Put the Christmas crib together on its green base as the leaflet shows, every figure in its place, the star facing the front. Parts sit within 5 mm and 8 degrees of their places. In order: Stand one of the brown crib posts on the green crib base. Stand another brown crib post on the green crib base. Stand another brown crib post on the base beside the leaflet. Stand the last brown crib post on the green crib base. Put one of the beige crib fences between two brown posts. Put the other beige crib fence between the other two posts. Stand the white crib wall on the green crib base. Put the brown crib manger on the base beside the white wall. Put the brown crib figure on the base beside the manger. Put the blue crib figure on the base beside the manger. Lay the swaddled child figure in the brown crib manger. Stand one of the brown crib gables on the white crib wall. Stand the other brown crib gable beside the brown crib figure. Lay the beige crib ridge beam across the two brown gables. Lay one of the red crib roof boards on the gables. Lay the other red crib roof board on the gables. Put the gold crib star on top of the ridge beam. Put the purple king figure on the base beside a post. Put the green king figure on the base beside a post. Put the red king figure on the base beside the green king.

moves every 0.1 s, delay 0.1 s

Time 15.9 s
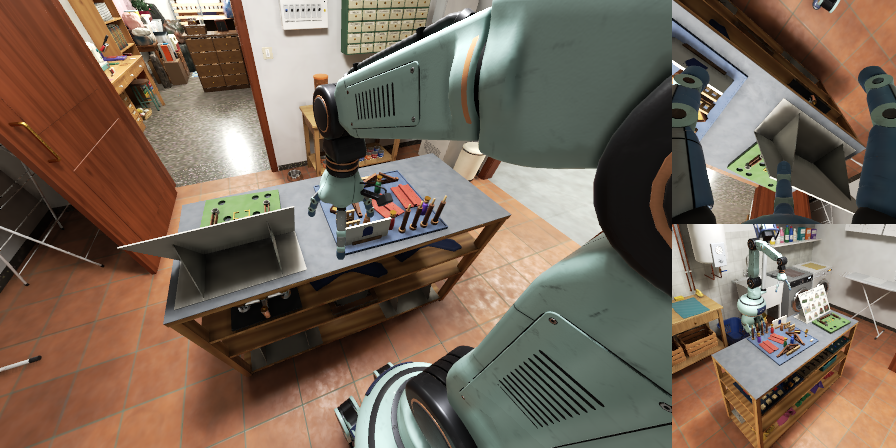C547 R505594339500600499412500452142t500418647i571541647m429541647e543507265

hold
B500498497
B500495488
B500489476
B500483464
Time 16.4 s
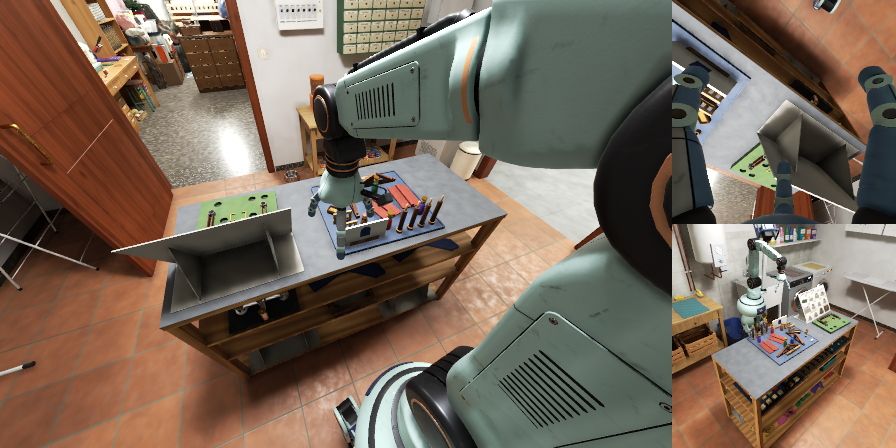C547 R505594339500600499412500452142t500418647i571541647m429541647e543507265

B500478454
B500475446
B500471437
B500468431
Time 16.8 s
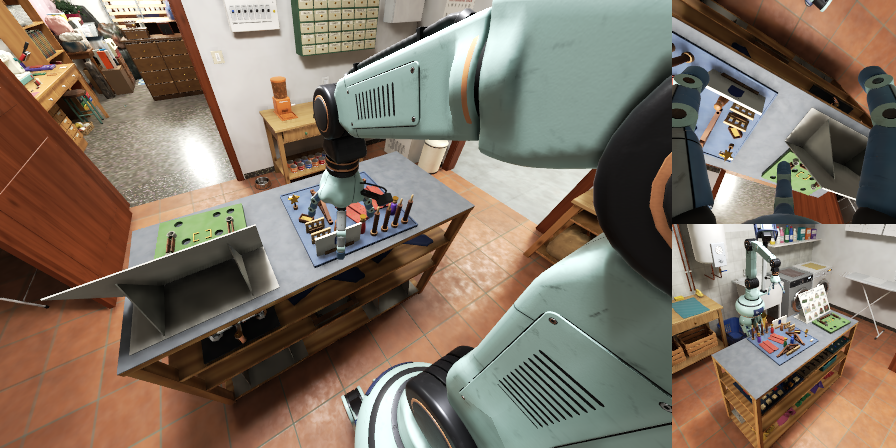C547 R505594339500600499412500452142t500418647i571541647m429541647e542507264

B500467427
B499465425
B499464423
B499466425
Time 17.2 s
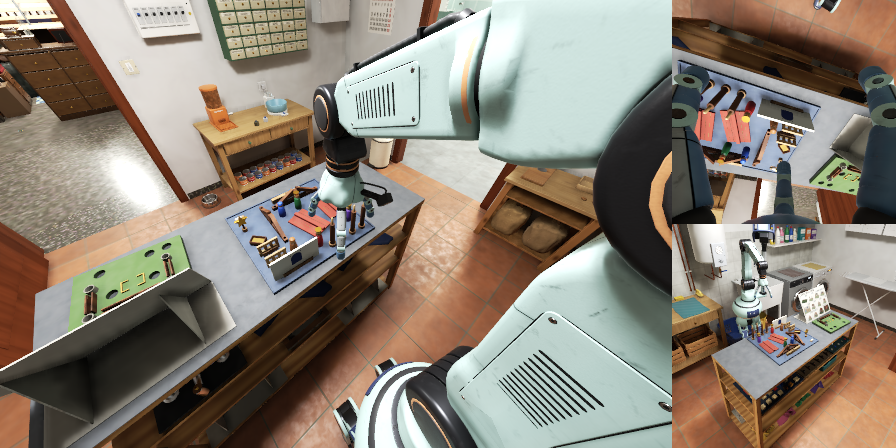C547 R505594339500600499412500452142t500418647i571541647m429541647e542507264

B499467428
B500470434
B500472439
B500476449
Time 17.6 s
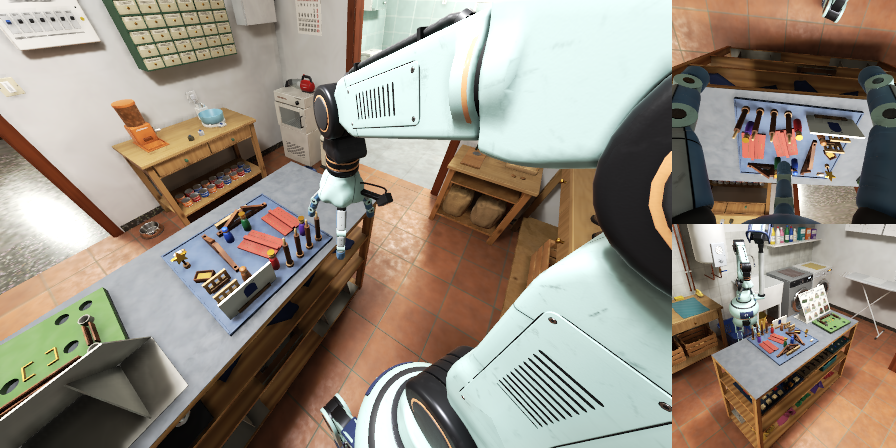C547 R505594339500600499412499452142t500418647i571541647m429541647e542507264

B500480458
B500486468
B500491480
B500496491
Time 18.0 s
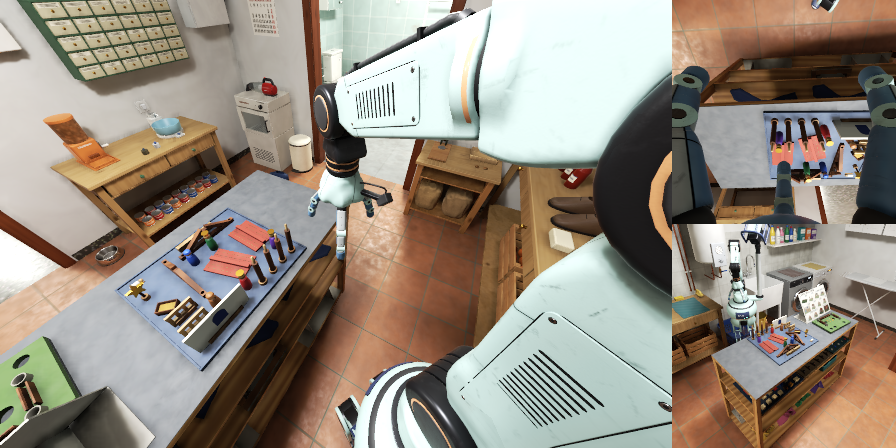C547 R505594339500600499412499452142t500418647i571541647m429541647e543507265

B503498495
B510496490
B517491482
B524486474
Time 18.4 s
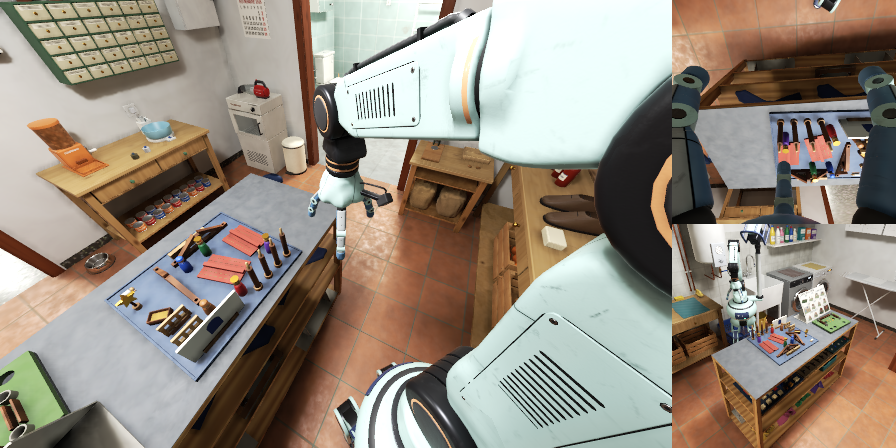C546 R505594339500600500412500452142t500418647i571541647m429541647e544507265

B530482467
B537479460
B542477454
B547473448
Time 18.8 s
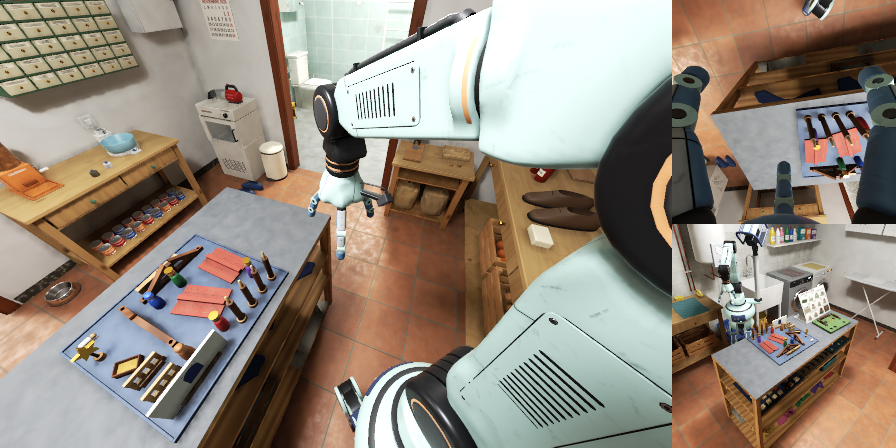C546 R505594339500600500412500452142t500418647i571541647m429541647e543507263

B551470443
B553468440
B557465436
B559464434
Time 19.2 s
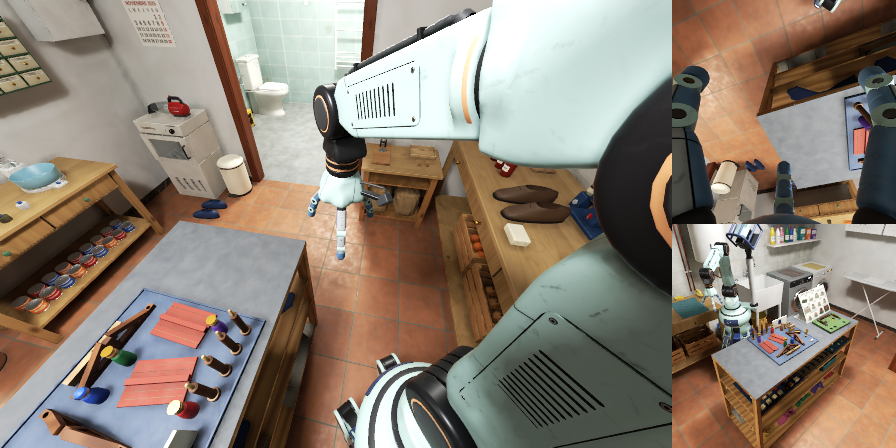C546 R505594339500600499412500452142t500418647i571541647m429541647e544507262

B560464432
B559464432
B559465434
B558465435
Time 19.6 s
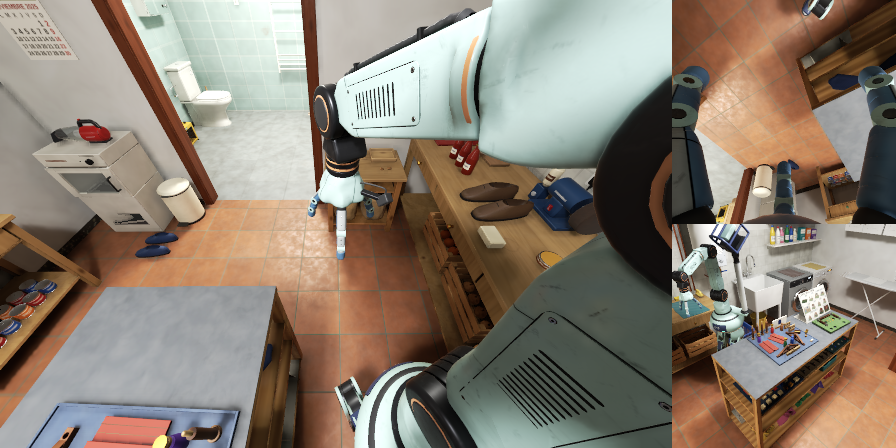C547 R505594339500600499412500452142t500418647i571541647m429541647e544507261

B557466436
B554468439
B549471445
B545473450
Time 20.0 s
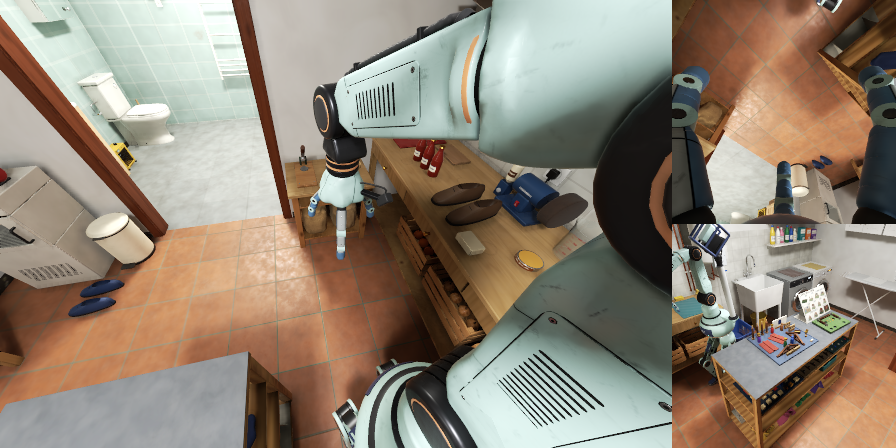C547 R505594339500600499412500452142t500418647i571541647m429541647e544507264

B541476455
B535480461
B529484468
B522488475
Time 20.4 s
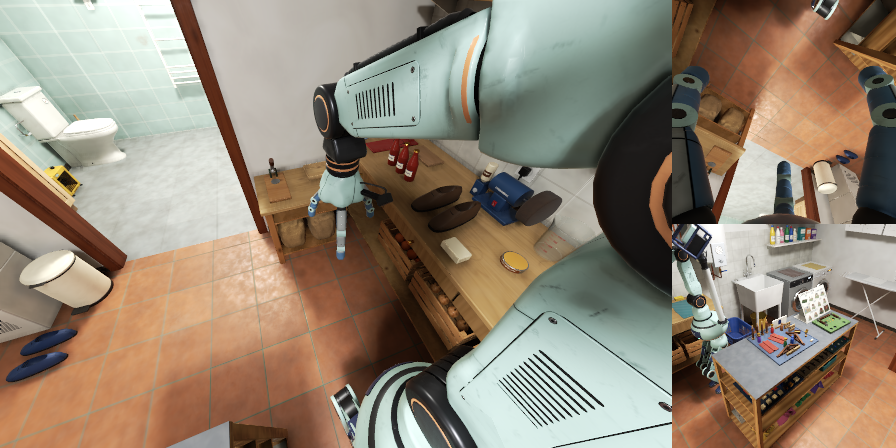C547 R505594338500600499412499452142t500418647i571541647m429541647e544507262

B516492482
B508496491
B504499499
B504500505
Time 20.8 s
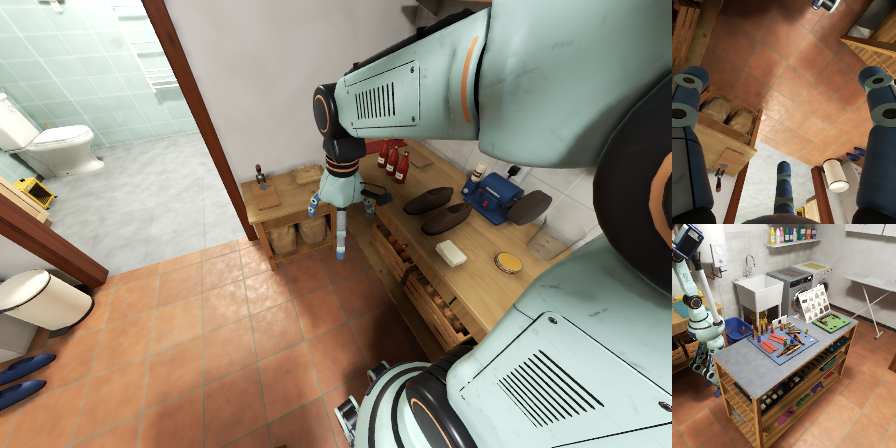C547 R505594339500600499412500452142t500418647i571541647m429541647e543507264

B509500511
B516500518
B523501524
B528501530
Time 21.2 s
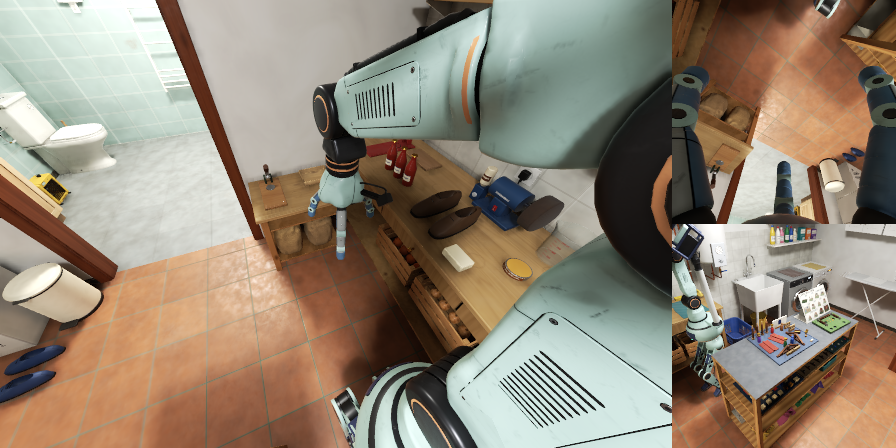C547 R505594339500600500412500452142t500418647i571541647m429541647e544507264

B533501536
B536501541
B542502547
B547502552
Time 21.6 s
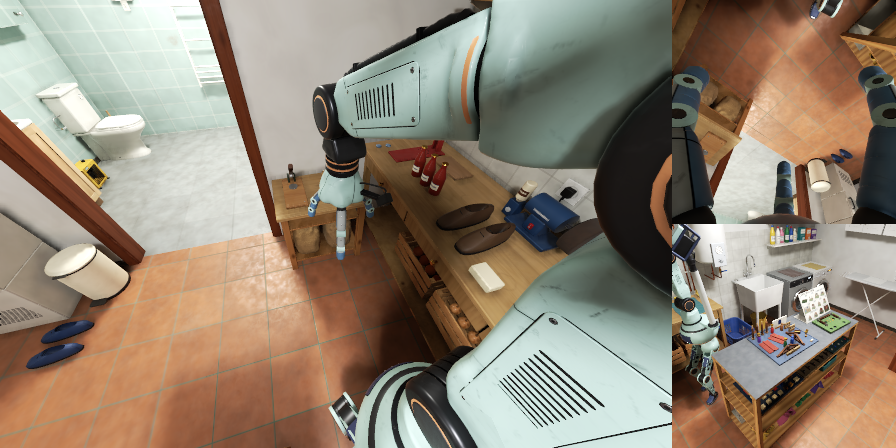C546 R505594339500600500412500452142t500418647i571541647m429541647e544507264

B550503556
B554503560
B557504564
B562504569
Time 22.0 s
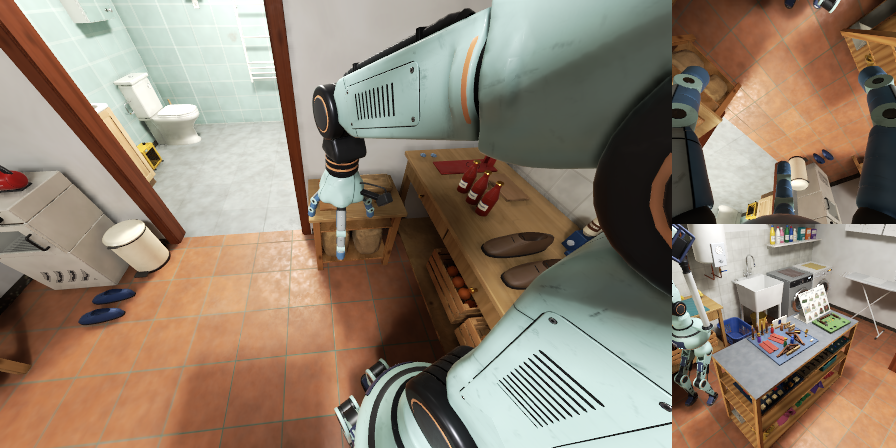C547 R505594339500600500412500452142t500418647i571541647m429541647e545507263

B564504572
B566505575
B568505576
B571506580
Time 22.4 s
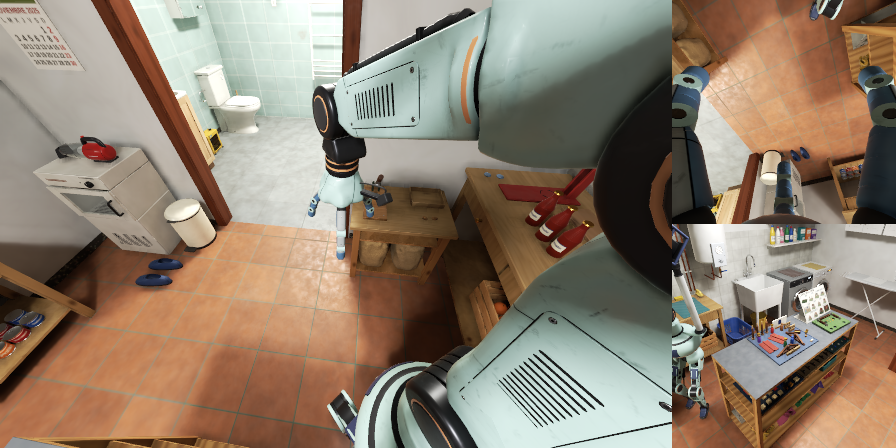C547 R505594339500600499412500452142t500418647i571541647m429541647e545507262

B571506581
B574506583
B573505582
B574506583
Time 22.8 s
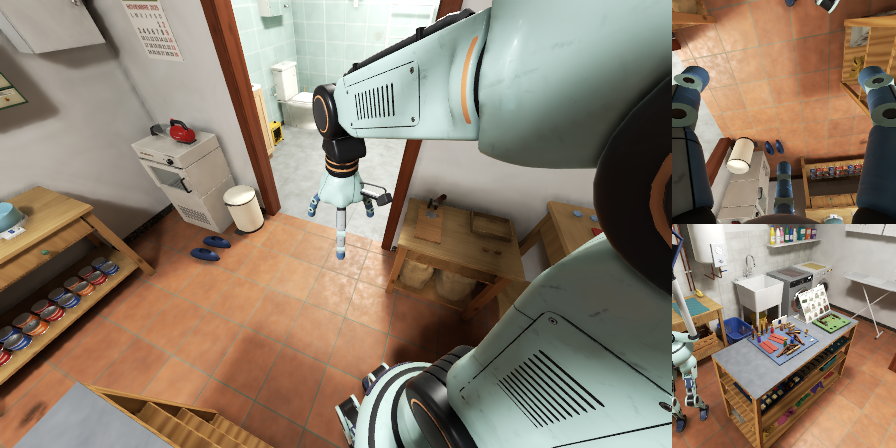C547 R505594339500600499412500452142t500418647i571541647m429541647e543507265

B572506580
B572506580
B571505580
B569505579
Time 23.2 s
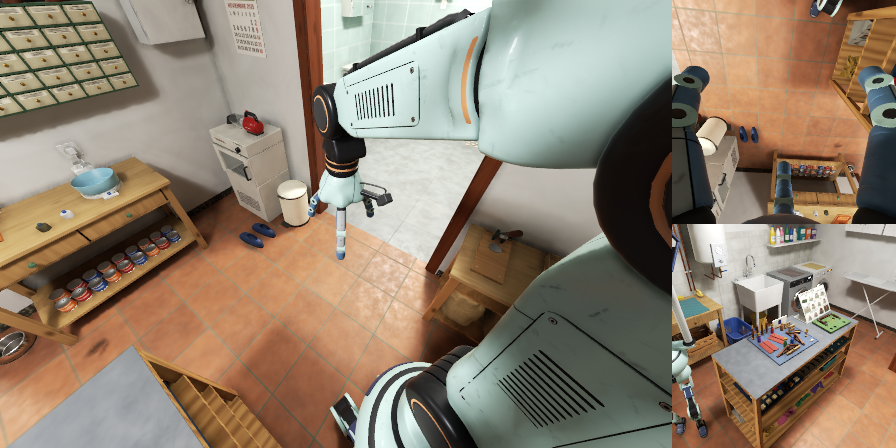C547 R505594339500600500412500452142t500418647i571541647m429541647e545507262

B566505575
B564505572
B561504569
B558503565
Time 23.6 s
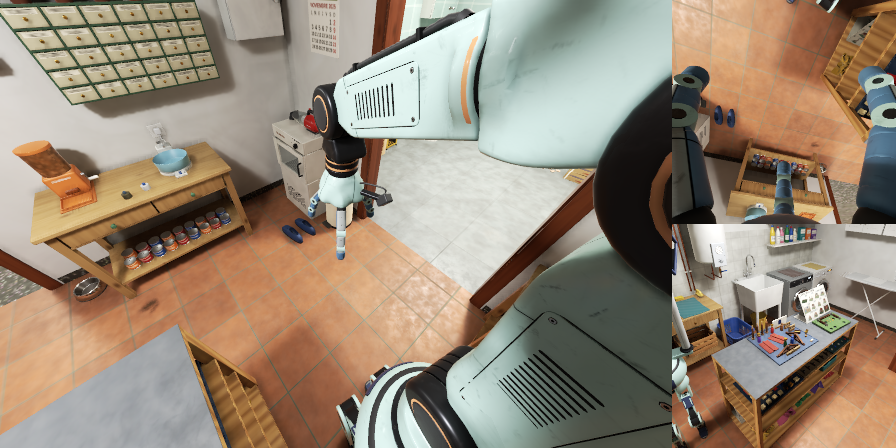C547 R505594339500600499412500452142t500418647i571541647m429541647e545507262

B554503560
B550503556
B546502552
B541502547
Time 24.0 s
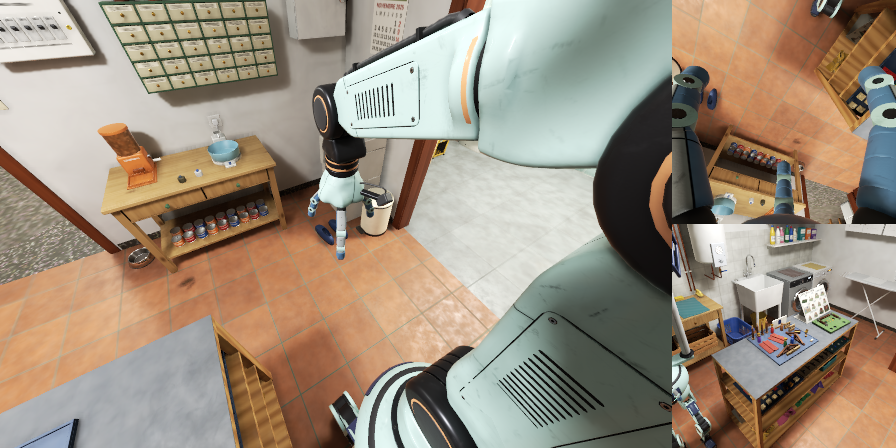C547 R505594339500600499412500452142t500418647i571541647m429541647e545507263

B537502542
B533501537
B528500530
B522500524
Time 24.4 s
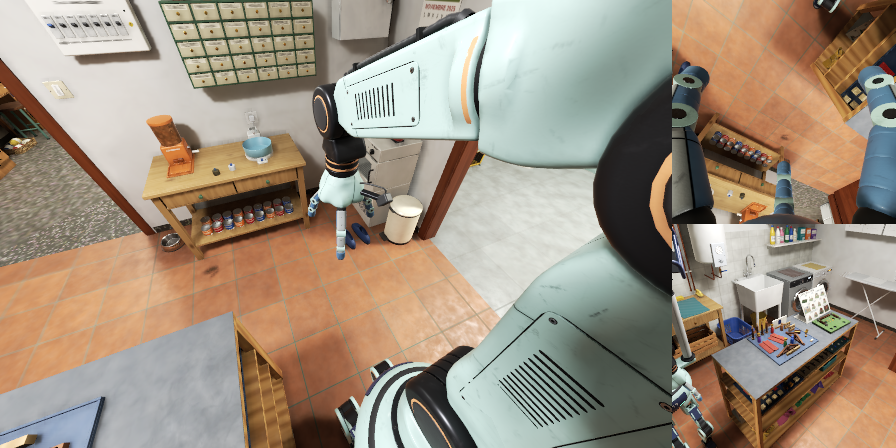C547 R505594339500600499412500452142t500418647i571541647m429541647e544507264

B516501519
B510501512
B505500505
hold
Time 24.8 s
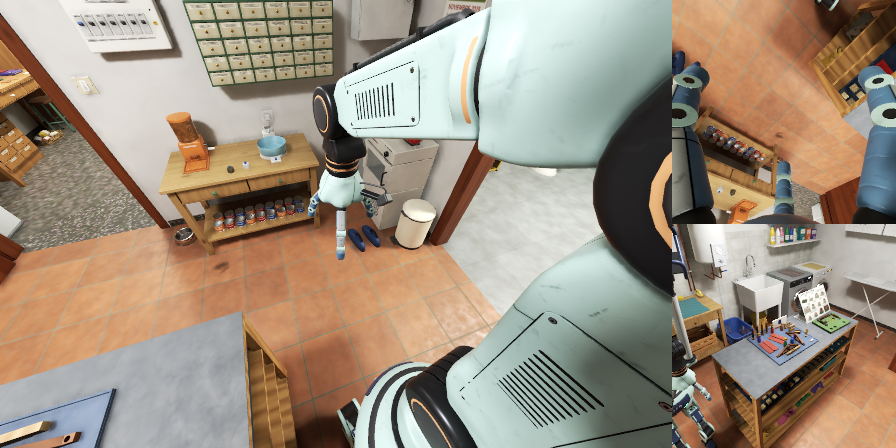C547 R505594339500600499412500452142t500418647i571541647m429541647e544507265

hold
hold
hold
hold
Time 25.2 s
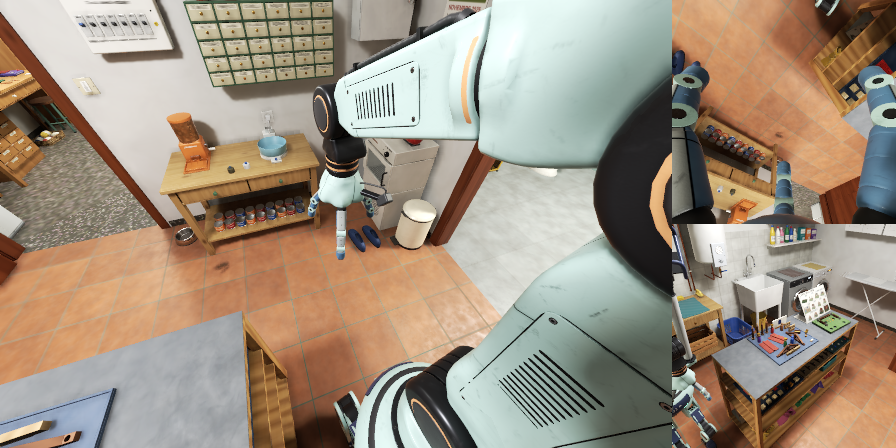C547 R505594339500600499412500452142t500418647i571541647m429541647e543507265

hold
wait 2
B502499502
B505497506
B508495510
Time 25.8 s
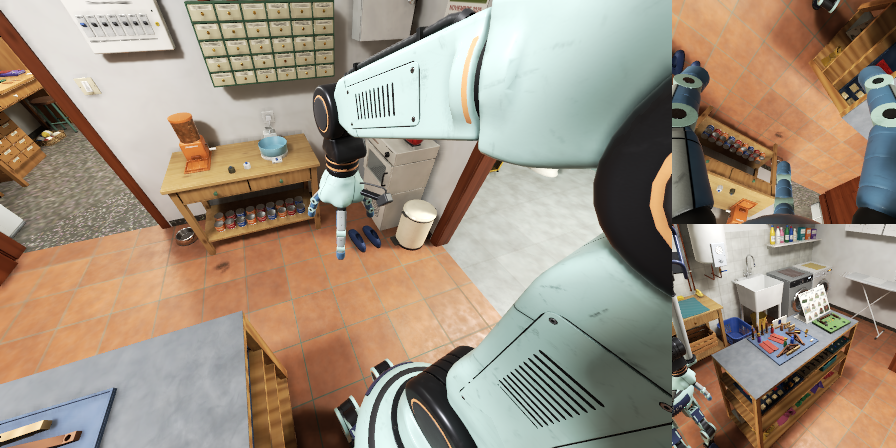C546 R505594339500600500412500452142t500418647i571541647m429541647e543507265

B512494513
B515492516
B518491520
B522489524
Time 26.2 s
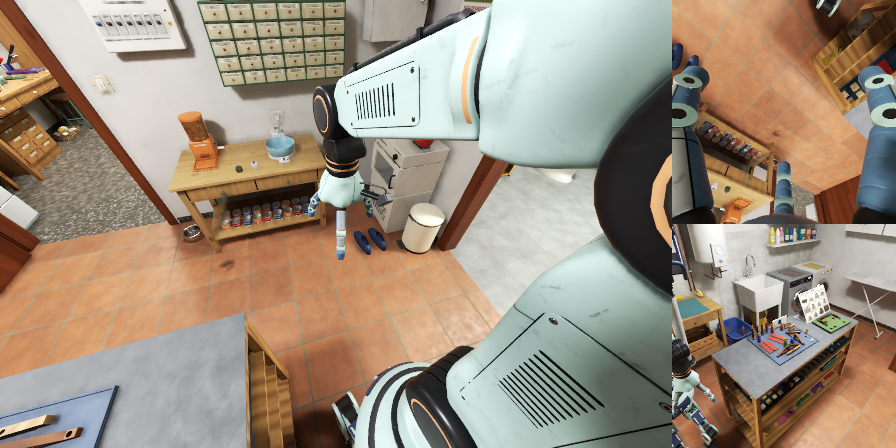C547 R505594339500600500412500452142t500418647i571541647m429541647e544507264

B525488527
B527486530
B530485533
B533483536
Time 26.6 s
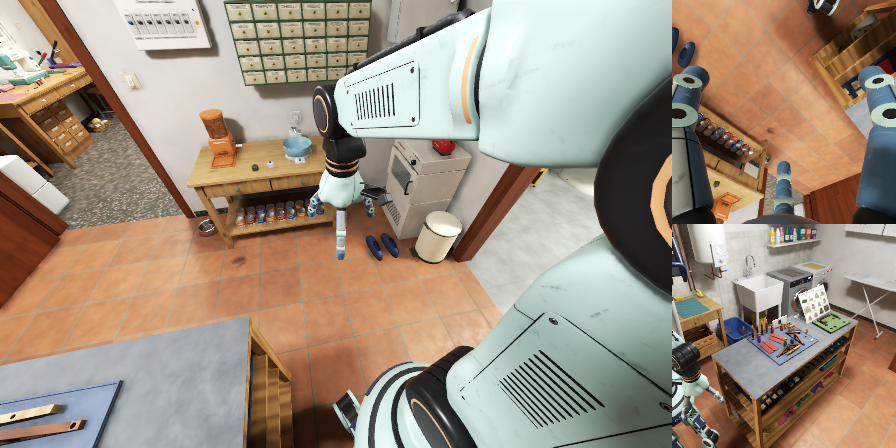C547 R505594339500600500412500452142t500418647i571541647m429541647e543507265

B536482539
B538481542
B541480546
B545478549
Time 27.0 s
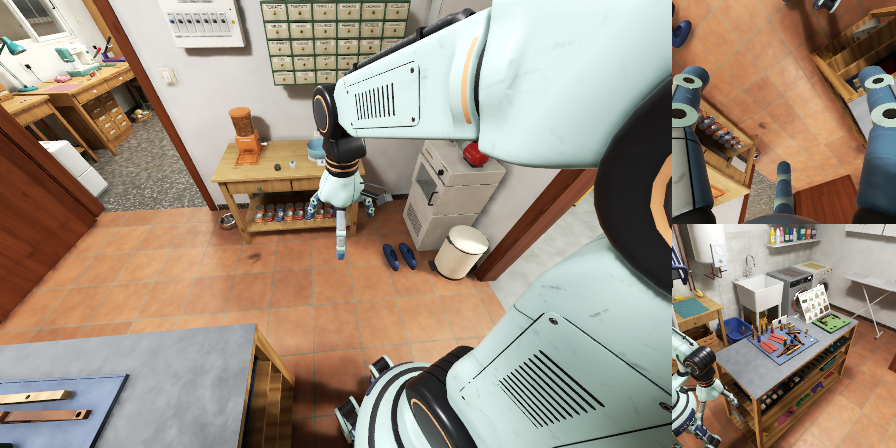C547 R505594339500600500412500452142t500418647i571541647m429541647e543507263

B547477551
B549477553
B552476557
B554475559
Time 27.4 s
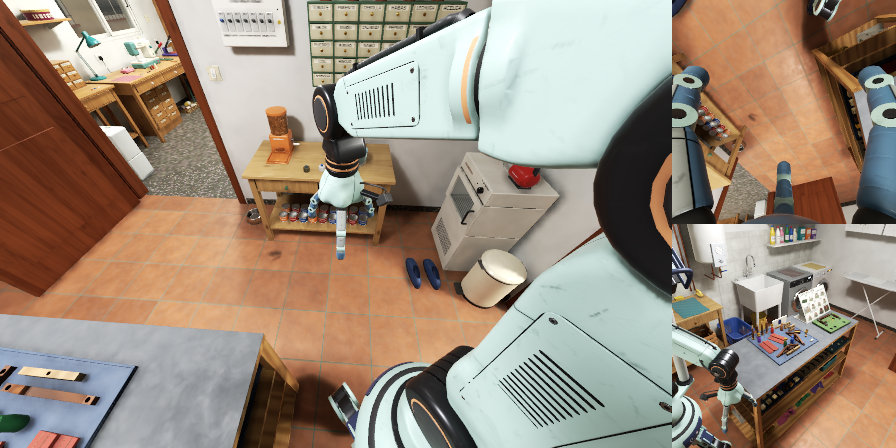C547 R505594339500600500412500452142t500418647i571541647m429541647e543507262

B555474560
B557473562
B560472565
B562471567
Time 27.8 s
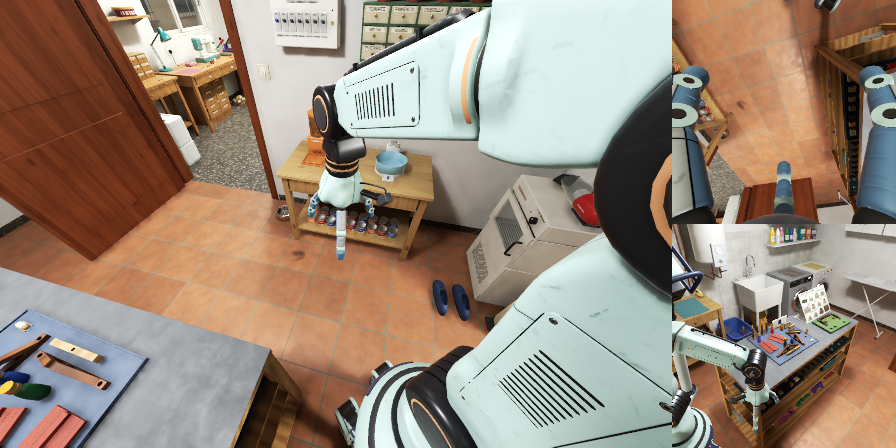C546 R505594339500600500412500452142t500418647i571541647m429541647e543507262

B562471568
B565470570
B565470570
B565470570
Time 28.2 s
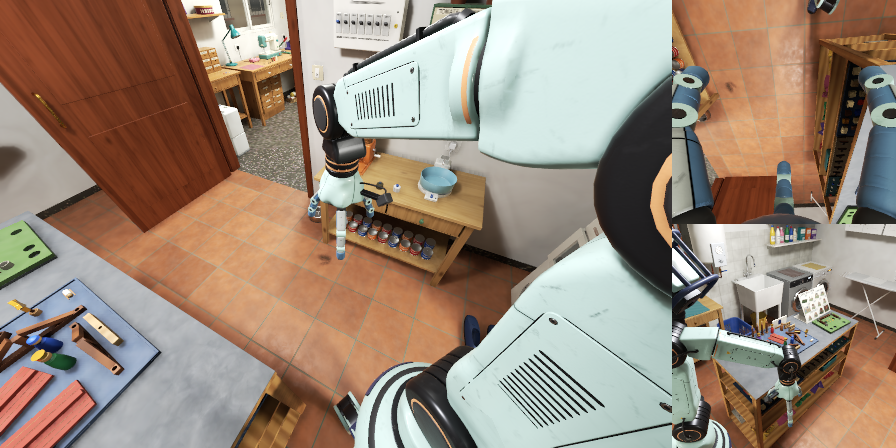C547 R505594339500600500412500452142t500418647i571541647m429541647e543507261

B566469572
B568469574
B569469574
B569469575
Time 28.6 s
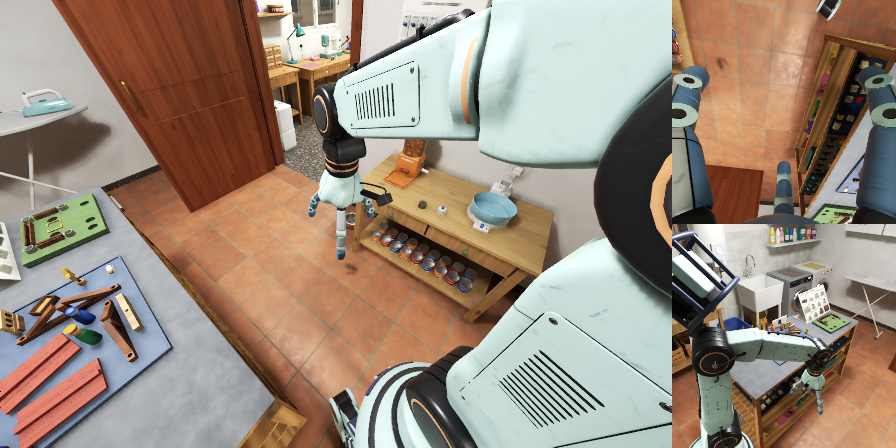C546 R505594339500600500412500452142t500418647i571541647m429541647e543507261

B569468575
B568469574
B568469573
B567469573
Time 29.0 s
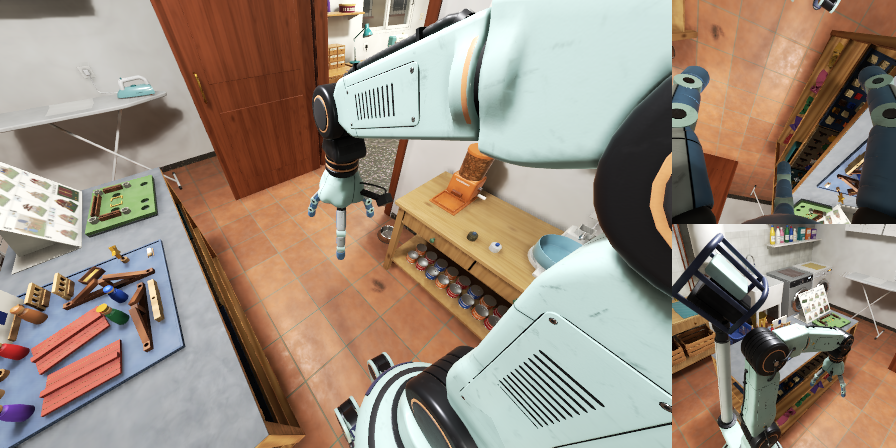C547 R505594339500600500412500452142t500418647i571541647m429541647e543507261

B567469572
B567469573
B567469573
B565470571
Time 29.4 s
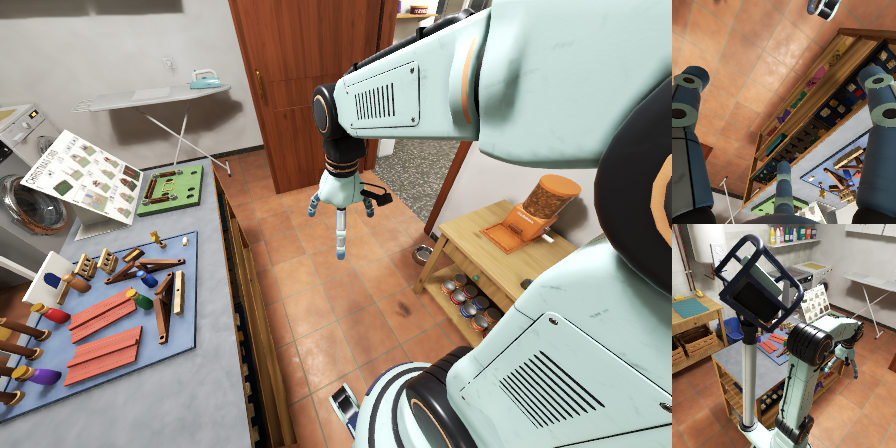C547 R505594339500600500412500452142t500418647i571541647m429541647e543507261

B564471569
B563471568
B563471568
B561472566
